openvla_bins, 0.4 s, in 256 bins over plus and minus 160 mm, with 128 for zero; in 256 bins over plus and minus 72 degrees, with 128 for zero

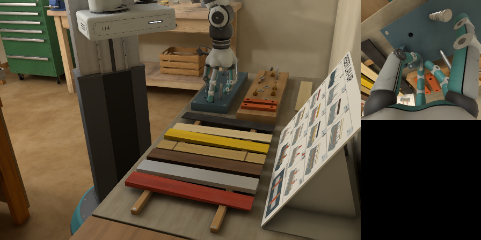R 143 -109 1239, 5 90 44, 99 3 -16, 18, tips 0 -18 145, 95 -31 142, 10 14 145, -10 14 145, -95 -31 142. Camera 491, -5 -90 -44

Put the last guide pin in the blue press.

128 117 123 128 128 128 40 128 128 128 136 125 121 128 128 128 128 128 128 121 125 123
